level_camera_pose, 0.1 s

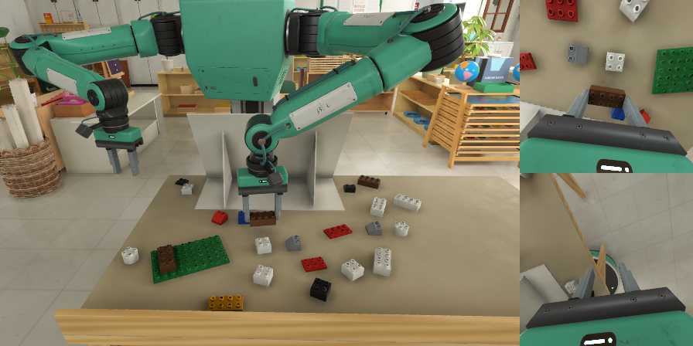R -377 363 751, 0 100 0, -98 0 22, 46. L 0 420 607, 0 100 0, -99 0 -11, 62. Base. Camera 1211, -1 45 89, 100 1 0
R406591438500600500402500522046 L500605402500600500401500489062 B500500500

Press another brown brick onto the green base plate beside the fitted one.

L495604399500600500400500506049
